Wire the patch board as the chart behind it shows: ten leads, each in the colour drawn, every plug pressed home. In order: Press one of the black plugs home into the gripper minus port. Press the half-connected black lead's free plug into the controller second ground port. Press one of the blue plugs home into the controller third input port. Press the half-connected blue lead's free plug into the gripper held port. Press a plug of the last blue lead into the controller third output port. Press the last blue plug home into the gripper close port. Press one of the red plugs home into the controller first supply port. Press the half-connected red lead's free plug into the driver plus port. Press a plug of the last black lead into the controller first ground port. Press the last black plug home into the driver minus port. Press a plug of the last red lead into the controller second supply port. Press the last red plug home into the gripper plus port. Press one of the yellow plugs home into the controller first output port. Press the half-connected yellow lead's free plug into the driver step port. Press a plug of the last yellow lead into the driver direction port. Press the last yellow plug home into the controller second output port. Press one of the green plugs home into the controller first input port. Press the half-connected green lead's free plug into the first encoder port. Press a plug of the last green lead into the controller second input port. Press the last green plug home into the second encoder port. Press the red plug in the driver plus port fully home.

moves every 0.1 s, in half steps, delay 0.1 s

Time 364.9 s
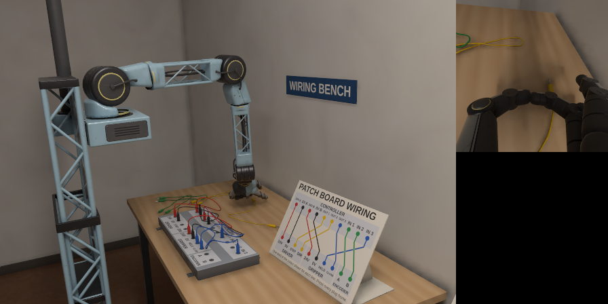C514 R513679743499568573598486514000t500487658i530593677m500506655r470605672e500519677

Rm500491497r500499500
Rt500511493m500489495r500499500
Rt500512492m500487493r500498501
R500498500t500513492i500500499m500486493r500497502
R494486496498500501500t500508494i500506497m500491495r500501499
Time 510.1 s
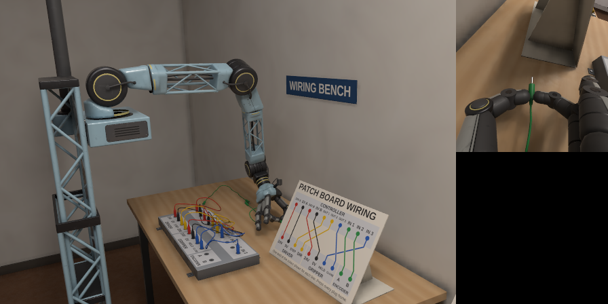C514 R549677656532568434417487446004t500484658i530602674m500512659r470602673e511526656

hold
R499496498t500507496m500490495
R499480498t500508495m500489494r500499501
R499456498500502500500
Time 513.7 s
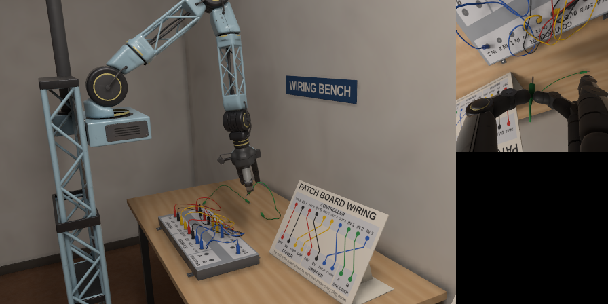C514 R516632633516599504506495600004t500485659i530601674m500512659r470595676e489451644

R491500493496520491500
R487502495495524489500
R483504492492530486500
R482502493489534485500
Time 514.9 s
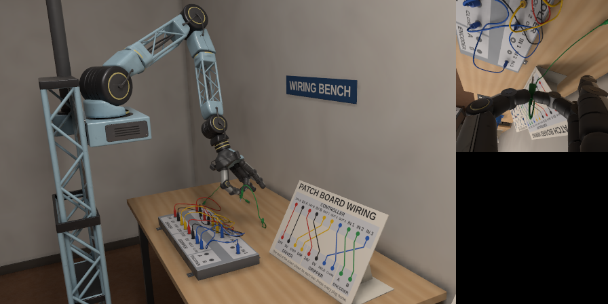C514 R506634626533588465572501569004t500485659i530601674m500512659r470595676e461472702

R466516486474554485500
R464528483475556487500
R463548479476552491500e442630558
R464568477477548492500e481628532
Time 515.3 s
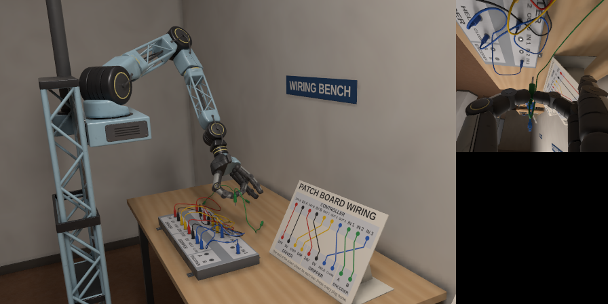C514 R498638622521575437595501532004t500485659i530601674m500512659r470595676e439500725

R471588478483534496500t500517487m500476484
R478600484490522498500
R487592490496510500500
R492572497498504501500
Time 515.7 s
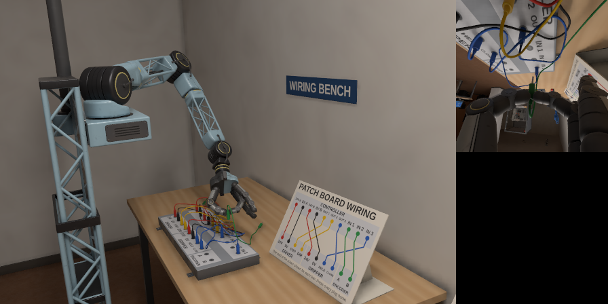C514 R493654619508568427599500511004t500485659i530601674m500512659r470595676e440519727

R497548497
R497528499
R500512500502500499500t500516488m500478486r500499500
R500504500t500512491i500505497m500483490r500498501
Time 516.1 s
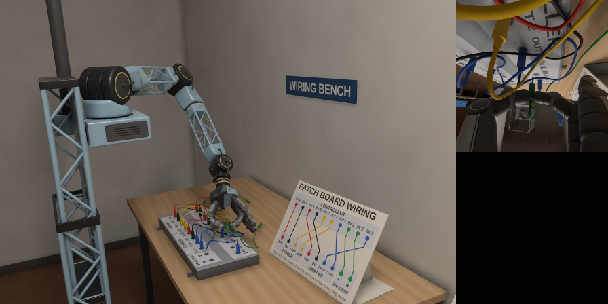C514 R492665618507567426600501509004t500485659i530601674m500512659r470595676e441531726

Rt500509493m500488494r500496501
Rm500489494r500498501
Rt500509494i500505497r500501500
Rr500502499
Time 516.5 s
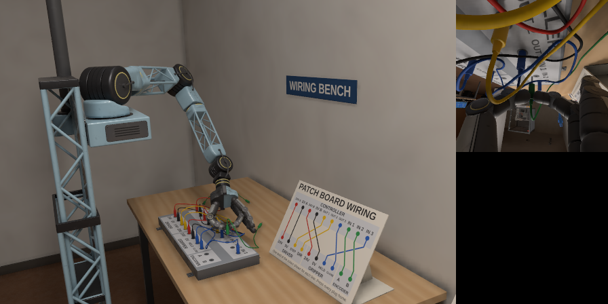C514 R492666618507567426600500509004t500485659i530603673m500512660r470591677e441531726

hold
hold
R500500500
R498504501504500498500
R496508502506500498500
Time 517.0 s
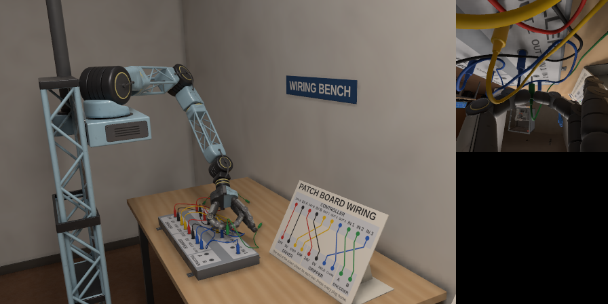C514 R492666618507567426600500509004t500485658i530607671m500513660r470593677e441531726

R496510502507500497500
R496510502506500498500
R498510501504500498500t500509495m500487493r500501500
R497512499
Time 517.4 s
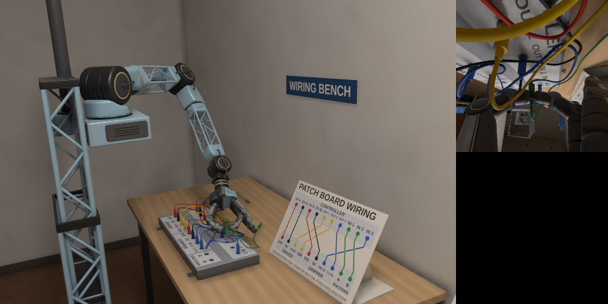C514 R491668619508570429600498509004t500485658i530607671m500513660r470593677e443530726

R500512500
R500512500
R500512500
R500512500
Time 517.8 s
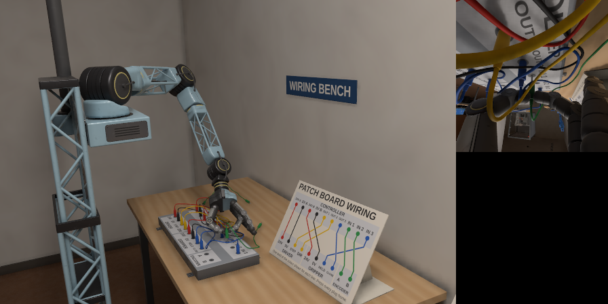C514 R491670619508570429600498509004t500485659i530607671m500512660r470594676e444531725

hold
Rt500510494m500486492
R500498500t500512493m500483490
hold
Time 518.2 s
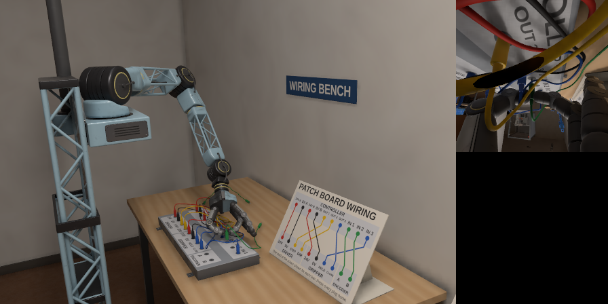C514 R491672619508570429600498509004t500485659i530607671m500513660r470594676e444532725

hold
hold
hold
hold
R499502498t500510494m500486492
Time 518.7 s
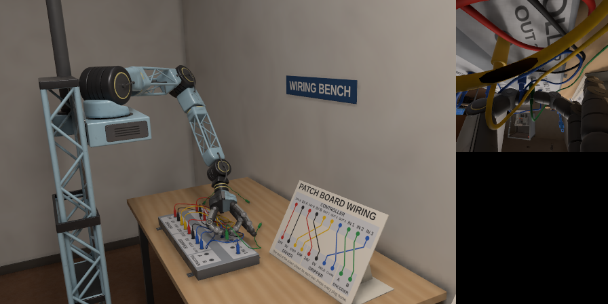C514 R491672619508570429600498509004t500485659i530607671m500513660r470594676e444532725

R499506498m500485492
R500508500
R502510499t500512493m500482490
R502510499t500510494i500502498m500484491r500503498
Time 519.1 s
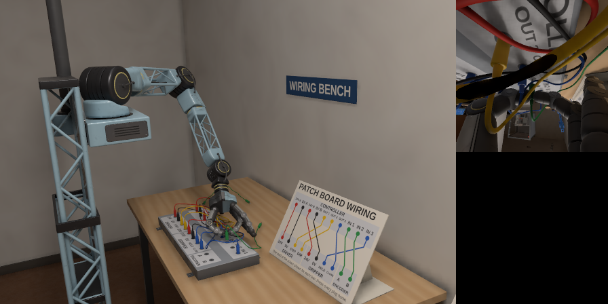C514 R491672619508570429600498509004t500485659i530607671m500513661r470594676e444533725

Rt500504496i500506496m500493494r500515492
R500500500t500497499i500513490m500502498r500517490
R501500497t500494500i500514489m500506500r500522486
R502500495t500494500i500509493r500519487
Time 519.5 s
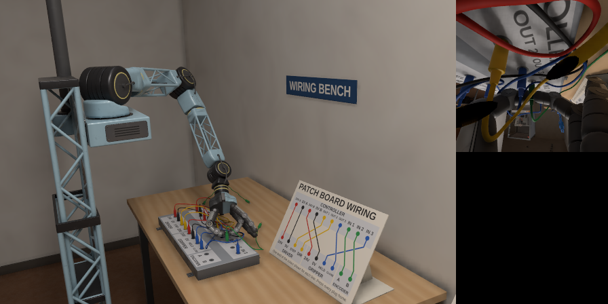C514 R491673618508570429600498509005t500484658i530613667m500513659r470608669e444534725

R501502493501500502500i500507495m500505501
R501502493500500504500t500498500m500502500
R502502490i500505495
R503502492t500505500i500506495m500496500
